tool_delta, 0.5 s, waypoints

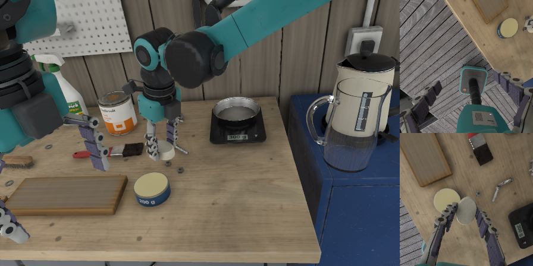R -137 413 559, -15 98 14, 64 -1 77, 45. L -203 260 258, 0 100 0, 50 0 87, 116. Camera 527, -6 56 82, 99 11 0

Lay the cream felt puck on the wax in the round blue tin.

R495438525503500490498 L500500500
